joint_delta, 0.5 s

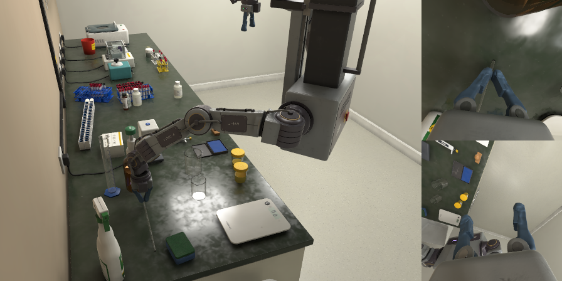R joints 160 8 -11 55 -16 -104 3, 407 -307 524, 0 0 -100, 0 -100 0, 72. L joints 95 13 -19 48 -25 -44 -41, 497 363 36, 0 0 -100, -70 -72 0, 0. Torso joints 606. Camera -219 1148 892, 42 -75 -51, -87 -49 0

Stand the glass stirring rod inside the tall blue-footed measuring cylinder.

L499500500499500500500519
